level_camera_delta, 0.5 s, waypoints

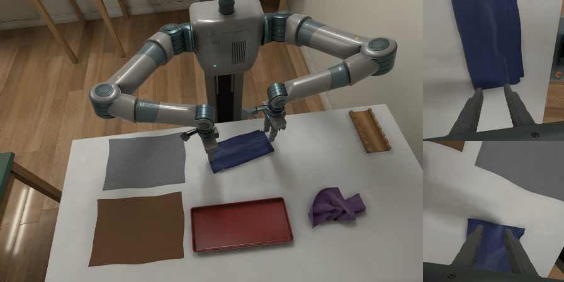R -67 1002 533, 0 100 -2, -31 2 95, 43. L 197 1002 617, 0 100 -2, -31 2 95, 43. Base. Camera 1934, -5 86 51, 100 6 0

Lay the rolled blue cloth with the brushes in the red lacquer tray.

R505500480502500500500 L508500483502500501500
